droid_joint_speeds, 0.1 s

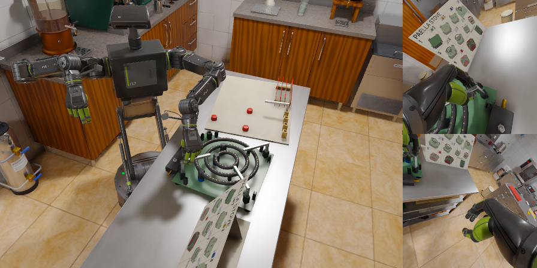R joints 129 67 -96 116 88 -86 49, 441 -283 1167, 0 0 -100, 100 0 0, 24, tips 15 28 125, 23 66 125, 6 66 125, -10 40 66, -22 39 59. L joints 103 21 -102 69 78 -57 60, 662 71 1030, 1 -17 -99, -100 -3 0, 7, tips 15 -35 124, 24 -57 125, 6 -57 125, -10 -43 56, -22 -42 51. Torso joints 410. Base. Camera 1520 -183 1948, -71 26 -65, 32 95 3

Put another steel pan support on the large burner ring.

[0.00, 0.00, 0.00, 0.00, 0.00, 0.00, 0.00, 0.75, 0.000, 0.000, 0.000, 0.000, 0.000, 0.000, 0.000, 0.000, 0.000, 0.000, 0.000, 0.000, 0.000, 0.000, 0.000, -0.04, 0.00, -0.01, -0.01, -0.03, 0.03, 0.01, 1.00, 0.000, 0.000, 0.000, 0.000, 0.000, 0.000, 0.000, 0.000, 0.000, 0.000, 0.000, 0.000, 0.000, 0.000, 0.000, 0.000, 0.000, 0.000, 0.00]
